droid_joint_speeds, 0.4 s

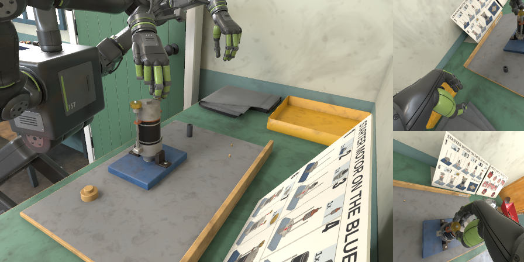R joints 149 21 -119 100 109 -98 112, 432 -137 205, 0 -1 -100, 62 -78 1, 12, tips 5 35 122, 25 62 125, 5 62 124, -10 42 57, -21 40 52. L joints -41 138 62 76 129 -69 -10, 529 211 239, 0 0 -100, -76 65 0, 33, tips 15 -23 125, 24 -70 125, 6 -71 125, -10 -40 66, -22 -39 59. Torso joints 255. Base. Camera 678 -728 427, -21 87 -46, 96 26 5

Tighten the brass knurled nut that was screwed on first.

[0.00, 0.00, 0.00, 0.00, 0.00, 0.00, 0.00, 0.56, -0.004, -0.071, 0.006, 0.004, 0.059, 0.003, 0.000, 0.058, 0.004, -0.003, -0.003, 0.005, -0.001, 0.000, 0.004, 0.00, 0.00, 0.00, 0.00, 0.00, 0.00, 0.00, 0.66, 0.000, 0.000, 0.000, 0.000, 0.000, 0.000, 0.000, 0.000, 0.000, 0.000, 0.000, 0.000, 0.000, 0.000, 0.000, 0.000, 0.000, 0.000, 0.000]
